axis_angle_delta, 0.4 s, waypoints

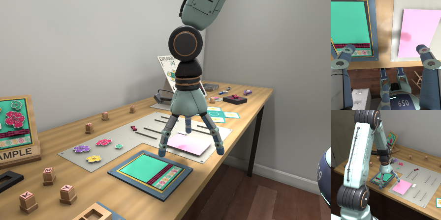R 380 34 63, -7 -7 -99, -63 -77 10, 142, tips 0 -82 146, 71 41 147, -71 41 147. Base. Camera 247 502 308, 38 -87 -31, -91 -41 2

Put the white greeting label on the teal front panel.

position: 0.5 -1.2 -0.3; rotation: 0.00 0.09 1.00 5.9; gripper: 12.1; thumb: 0.0 1.4 0.0; index: -1.2 -0.7 0.0; middle: 1.2 -0.7 0.0
base: 0.0 0.0 0.0
